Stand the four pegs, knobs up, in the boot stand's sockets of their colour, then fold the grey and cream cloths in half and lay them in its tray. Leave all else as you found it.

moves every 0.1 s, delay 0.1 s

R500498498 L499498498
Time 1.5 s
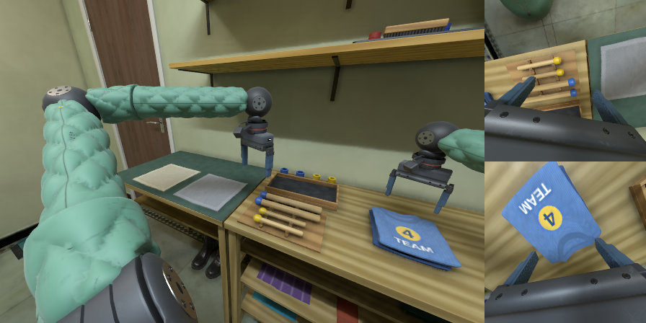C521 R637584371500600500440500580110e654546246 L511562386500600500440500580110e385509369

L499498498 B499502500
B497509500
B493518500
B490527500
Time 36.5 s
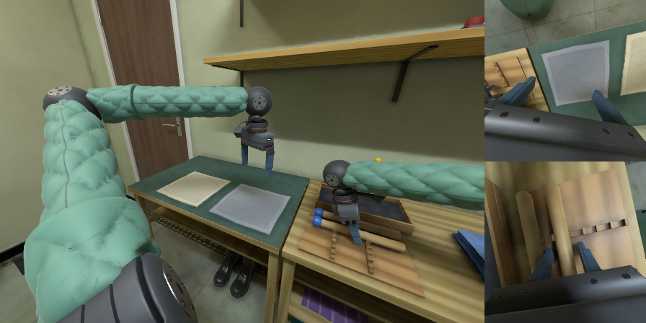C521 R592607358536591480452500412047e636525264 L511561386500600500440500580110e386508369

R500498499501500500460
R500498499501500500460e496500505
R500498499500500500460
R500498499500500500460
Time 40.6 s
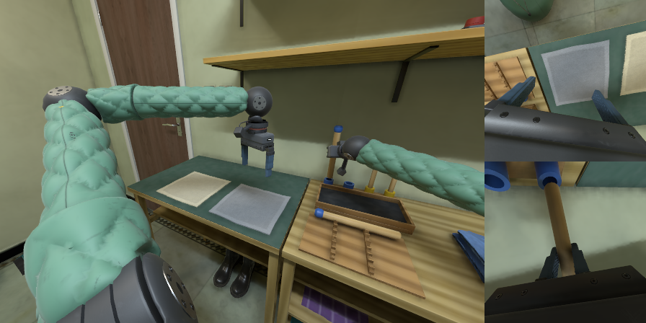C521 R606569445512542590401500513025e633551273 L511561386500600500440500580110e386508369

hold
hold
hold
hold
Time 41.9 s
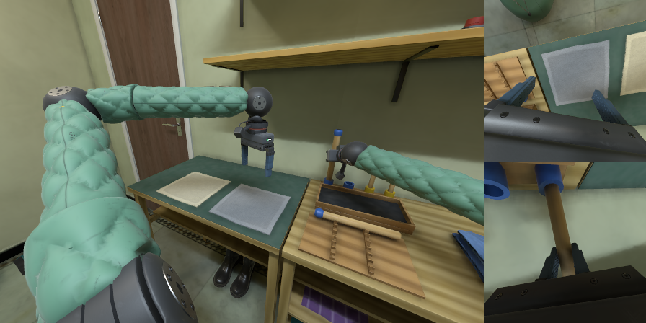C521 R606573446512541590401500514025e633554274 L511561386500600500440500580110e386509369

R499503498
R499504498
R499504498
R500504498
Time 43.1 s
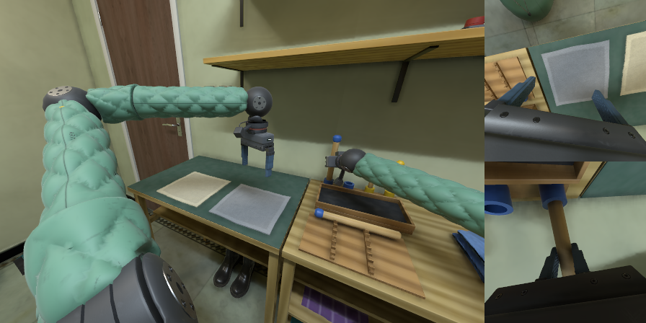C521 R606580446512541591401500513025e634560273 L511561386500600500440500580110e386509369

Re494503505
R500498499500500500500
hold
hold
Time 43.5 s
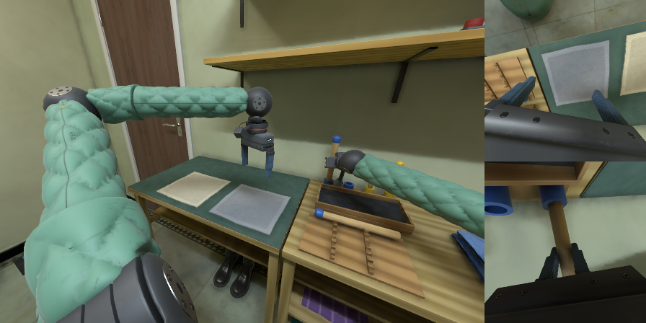C521 R606580446512540591401500513025e634559274 L511562386500600500440500580110e386509369

hold
hold
hold
R499499499500500500522
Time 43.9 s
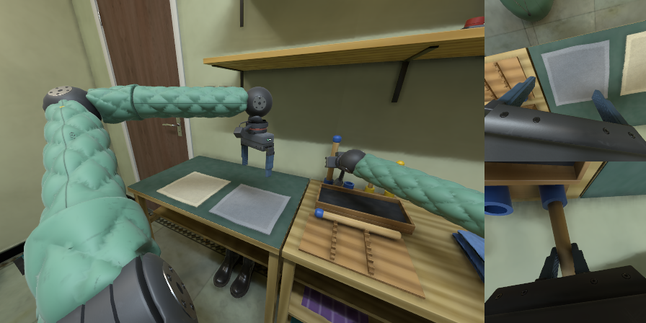C521 R606580446512540591401500513025e634559273 L511561386500600500440500580110e386509369

hold
hold
R500498498
R500497496
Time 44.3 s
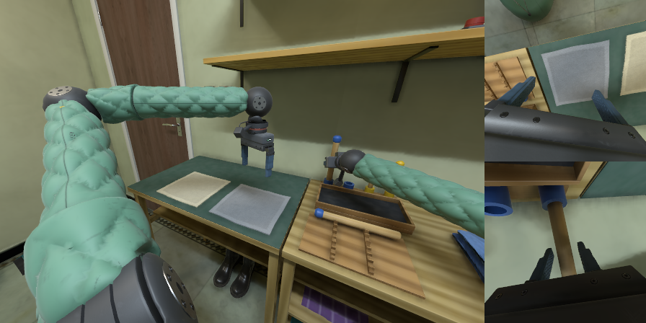C521 R606580446512540591401500513047e634559274 L511562386500600500440500580110e386509369

R498495486
R496493474499500500500
R494492462497499499500
R492492456494496497500
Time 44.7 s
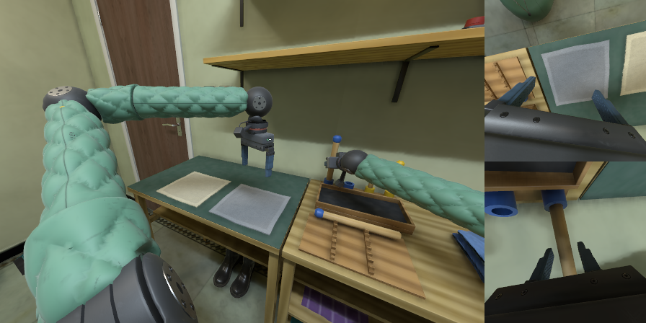C521 R606579441512541590401500514047e637559270 L511562386500600500440500580110e386509369

R492496461489493494500
R492499469486491493500e506468490
R491502476485490493500e499469498
R491502477484490493500e497473499
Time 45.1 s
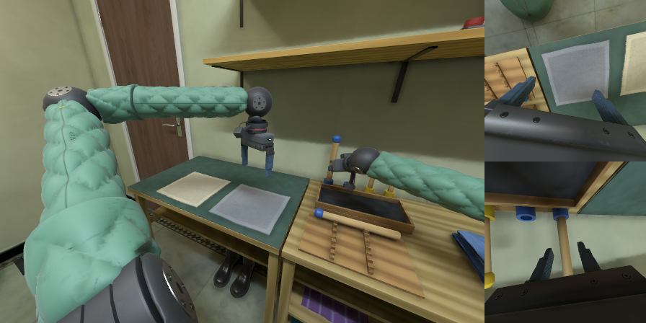C521 R602578426509552585400509505047e644550261 L511562386500600500440500580110e385509369

R493502476484490492500e496477500
R494500476485491492500e495481502
R493501476485491493500e495485502
R493501476484490493500
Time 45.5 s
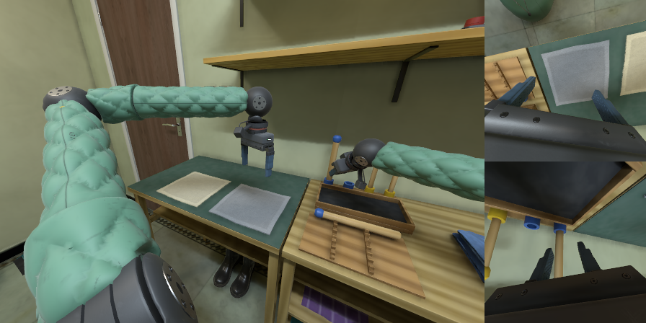C521 R600579417504568573402519489047e644539259 L511561386500600500440500580110e386509369

R493502476484490492500
R494502476484490492500
R494501476485491493500
R494500476485491493500
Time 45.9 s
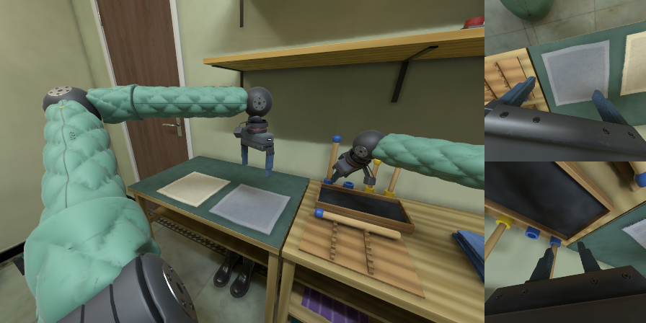C521 R597581408503582557408525470047e643532259 L511561386500600500440500580110e386509369

R493501475485491492500e489489510
R494501475484490492500e488488510
R495500475484490492500
R495500476485491493500
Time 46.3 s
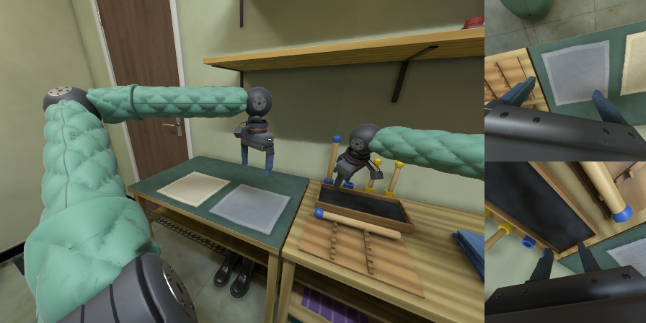C521 R594582398507592539416526453047e640526260 L511561386500600500440500580110e386509369

R495499476485491493500
R495500475484491492500
R495500475485491492500
R495499475485490492500e486490511
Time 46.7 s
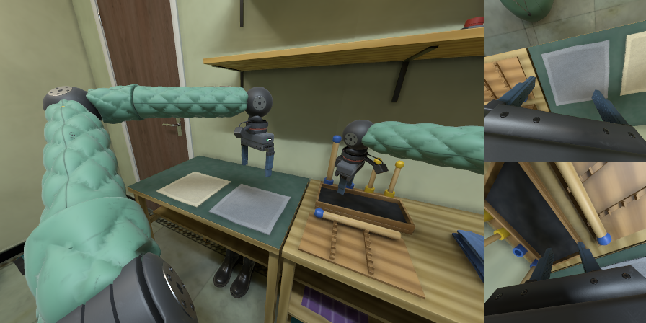C521 R593582388513597519426522437047e637522262 L511561386500600500440500580110e386509369

R496498475484490492500e485490511
R496499476484491493500e484492513
R497504478485491493500
R499508481485491492500
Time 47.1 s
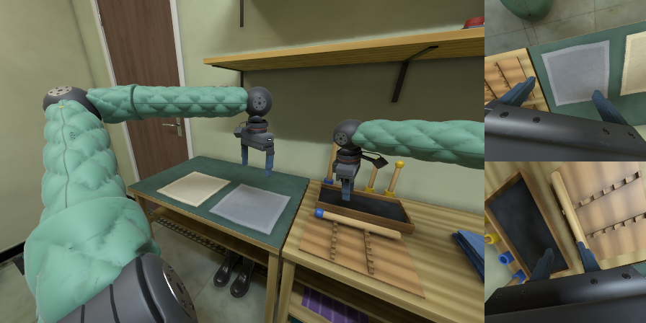C521 R591582379522598500437514423047e633516264 L511561386500600500440500580110e386509369

R501514486486491493500
R503518490487492494500
R503516494491494495500
R503512496494496496500
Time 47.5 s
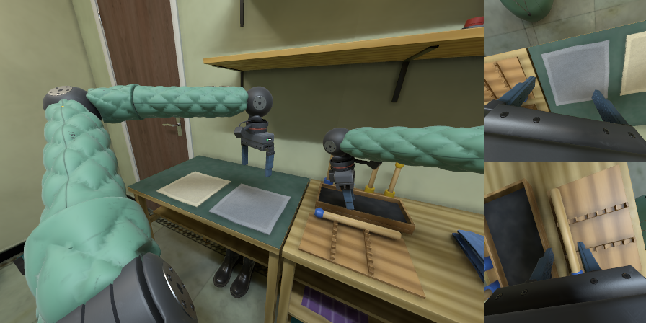C521 R591588373532594485449504414047e628516269 L511561386500600500440500580110e386508369

R501505497497498498500
hold
hold
R500500499
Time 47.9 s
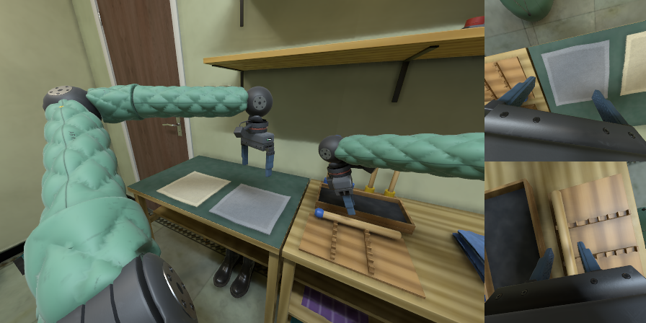C521 R592592372536591480452500412047e627518271 L511561386500600500440500580110e386508369

R504509497e499507504
R508519494e503512503
R512526492e506516502
R512528492e507519502
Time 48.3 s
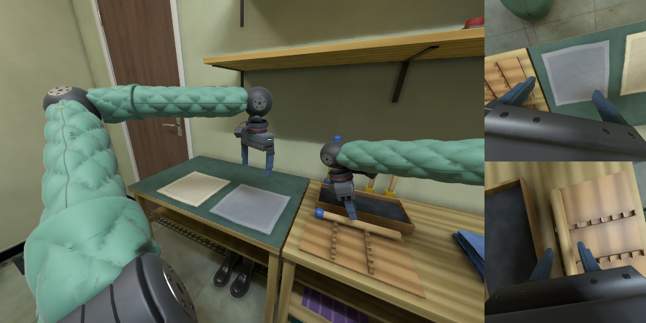C521 R594597371536591480452500412047e628519270 L511561386500600500440500580110e386509369

R510525493e505518502
R507519495e503516503
R504510496
hold
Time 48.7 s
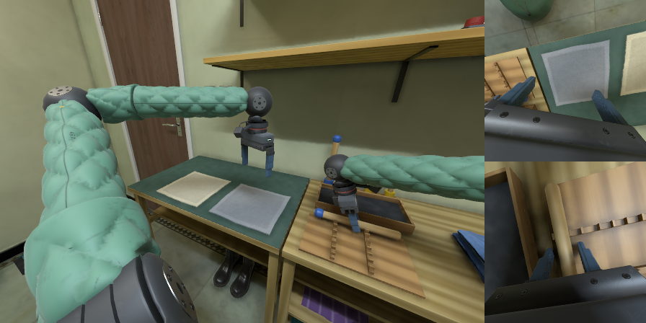C521 R598607369536591480452500412047e631524269 L511561386500600500440500580110e386509369

hold
R500498499500501500460
R500498499500501500460
R500499499500500500460
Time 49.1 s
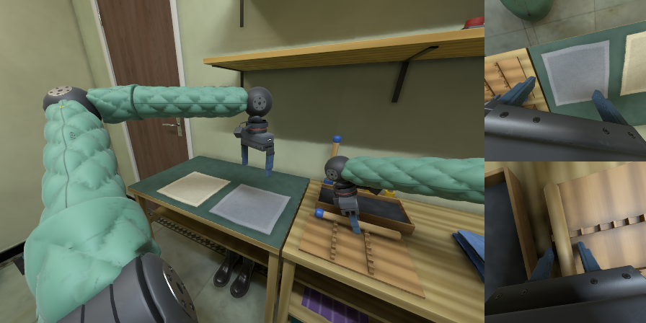C521 R598608369536591480451500413047e632525269 L511561386500600500440500580110e386509369

R500499499500500500460
R500498499500500500475
hold
R500497499
R500487499501500500500
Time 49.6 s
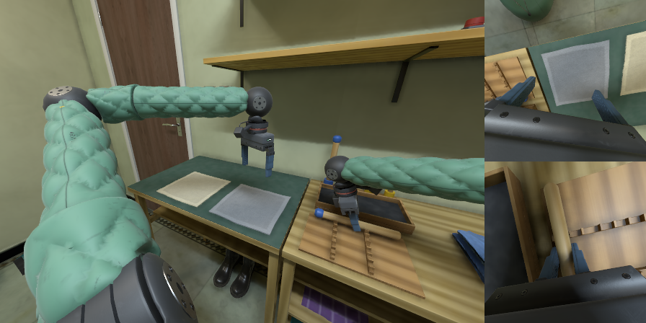C521 R598608369536591480451500413025e632525269 L511561386500600500440500580110e386509369

R500476500502500501500
R502468505505503503500e499491497
R504465511509506504500
R506472517512508506500
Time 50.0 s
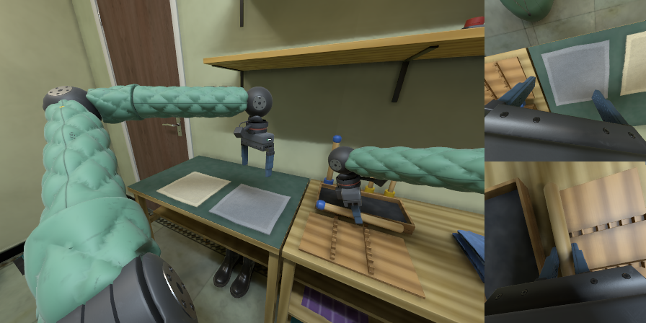C521 R599599371533593483449503414025e632522267 L511561386500600500440500580110e386508369

R507482520514509507500
R508488521515509508500
R508488522516509507500
R508487522516510507500e507509496
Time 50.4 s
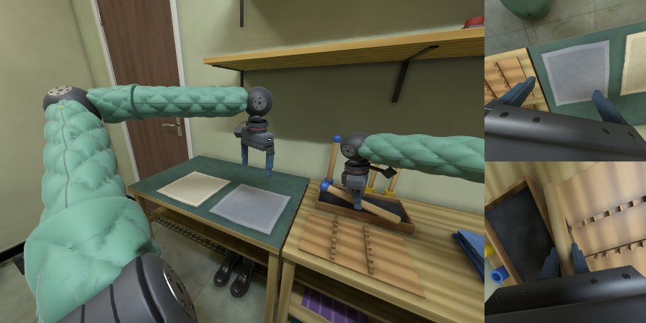C521 R602592379522597498438513423025e636522263 L511561386500600500440500580110e386508369

R507486521516510508500e507510497
R507486521515509508500e506511498
R508486522516509508500
R509486522516510507500
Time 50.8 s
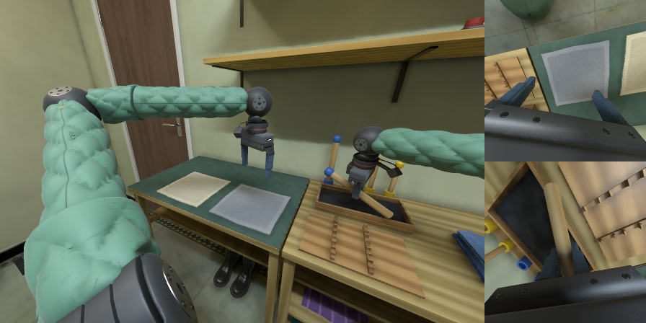C521 R605587389513598517426521436025e640524260 L511561386500600500440500580110e386509369

R509486521516510507500
R508485522516509507500
R508485521515509507500
R509485522516510508500e504512499
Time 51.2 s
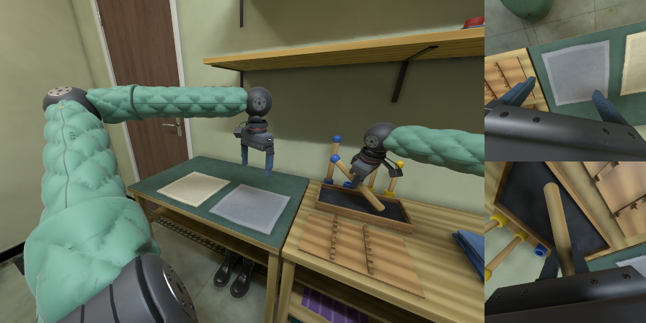C521 R609582398507593537416525452025e643528257 L511561386500600500440500580110e386509369

R509485521516510508500
R509485521516509508500
R509484521516509507500
R509484521515509507500
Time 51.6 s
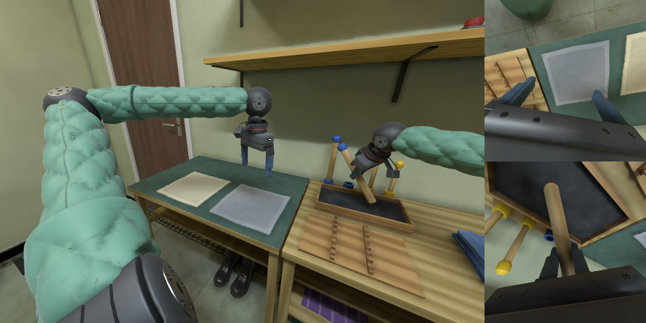C521 R612577408503583555408524469025e645532255 L511562386500600500440500580110e386509369

R509484521516510507500
R509484520516510507500e499511505
R510484520516509508500e498510507
R510483520515509508500e497512508
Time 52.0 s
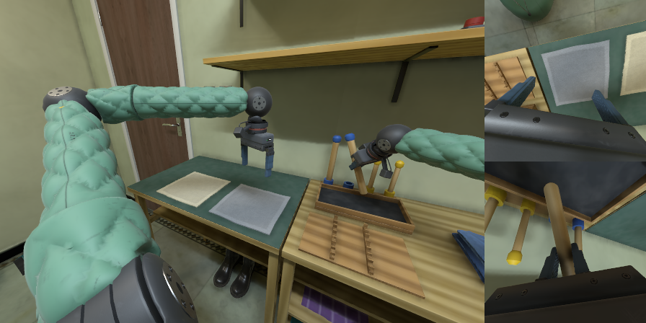C521 R616570417504570572403519487025e647535255 L511561386500600500440500580110e386509369

R510484520515509507500
R510487521515510507500
R511490521515509507500
R510498520513508506500
